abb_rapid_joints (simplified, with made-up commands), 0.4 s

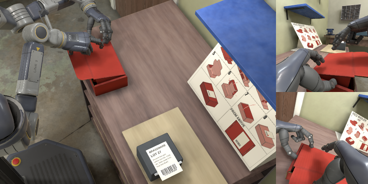R joints -82 35 23 83 -54 -87 66, 398 184 894, 22 16 -96, 95 -25 17, 96, tips 15 -11 123, 23 104 125, 6 107 125, -10 40 66, -21 39 60. L joints 49 47 -48 39 107 -102 -65, 472 244 844, -36 -70 -62, -58 69 -44, 56, tips 32 -14 124, 24 -84 126, 7 -85 126, -10 -40 66, -21 -39 59. Torso joints 558. Base. Camera 210 -648 1878, 24 48 -84, 90 -45 0
T_ROB_R: MoveAbsJ [-82.0,35.3,22.7,83.5,-54.0,-86.6,66.2], v10, fine, tool0;
T_ROB_R: g_MoveTo 96.0;
T_ROB_R: Set_thumb [15.4,-11.4,123.2];
T_ROB_R: Set_index [23.4,104.2,124.8];
T_ROB_R: Set_middle [6.4,106.6,125.4];
T_ROB_R: Set_ring [-9.9,40.3,66.2];
T_ROB_R: Set_little [-21.0,39.2,59.6];
T_ROB_L: MoveAbsJ [48.5,46.9,-47.8,39.1,106.7,-102.2,-64.7], v10, fine, tool0;
T_ROB_L: g_MoveTo 55.7;
T_ROB_L: Set_thumb [31.8,-13.6,123.7];
T_ROB_L: Set_index [23.9,-84.1,125.8];
T_ROB_L: Set_middle [6.7,-84.5,125.7];
T_ROB_L: Set_ring [-9.9,-40.4,65.6];
T_ROB_L: Set_little [-21.4,-38.9,59.1];
Set_torso [558.2];
Set_base [0.0,0.0,0.0];

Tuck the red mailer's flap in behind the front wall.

T_ROB_R: MoveAbsJ [-82.1,34.8,22.7,83.1,-53.8,-86.2,66.8], v20, fine, tool0;
T_ROB_R: Set_thumb [15.7,-12.0,122.9];
T_ROB_R: Set_index [23.5,105.9,124.6];
T_ROB_R: Set_middle [6.4,106.8,125.3];
T_ROB_R: Set_ring [-10.0,40.3,66.7];
T_ROB_R: Set_little [-21.5,39.2,60.2];
T_ROB_L: MoveAbsJ [48.1,46.7,-47.6,38.2,106.7,-101.9,-66.3], v10, fine, tool0;
T_ROB_L: g_MoveTo 65.9;
T_ROB_L: Set_thumb [3.9,-3.3,123.0];
T_ROB_L: Set_index [23.8,-83.9,125.8];
T_ROB_L: Set_middle [6.7,-84.9,125.7];
T_ROB_L: Set_ring [-9.9,-40.5,65.6];
T_ROB_L: Set_little [-21.1,-38.7,59.1];
Set_base [0.1,0.0,0.0];
